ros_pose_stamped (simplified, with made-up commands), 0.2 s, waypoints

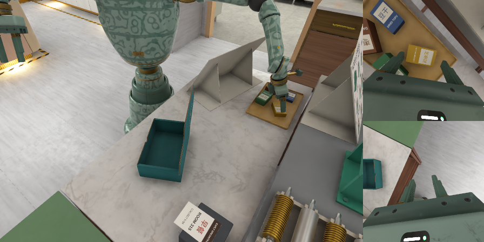R 583 -272 372, 41 6 -91, 15 -99 0, 42. L 334 711 66, -1 35 -94, 100 1 -1, 94. Base. Camera 1132 322 702, -70 -7 -71, -10 99 0
right_pose: {position: {x: 0.5833, y: -0.2715, z: 0.3715}, orientation: {x: -0.975, y: -0.075, z: -0.210, w: 0.015}}
right_gripper: {position: 0.0424}
left_pose: {position: {x: 0.3340, y: 0.7114, z: 0.0655}, orientation: {x: -0.693, y: -0.699, z: -0.123, w: 0.129}}
left_gripper: {position: 0.0944}
base: {forward: 0.0000, left: 0.0000, turn_left: 0.000}

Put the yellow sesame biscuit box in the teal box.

right_pose: {position: {x: 0.5833, y: -0.2715, z: 0.3717}, orientation: {x: -0.975, y: -0.075, z: -0.210, w: 0.015}}
left_pose: {position: {x: 0.3312, y: 0.7132, z: 0.0520}, orientation: {x: -0.693, y: -0.699, z: -0.123, w: 0.128}}
base: {forward: -0.0001, left: 0.0000, turn_left: 0.000}
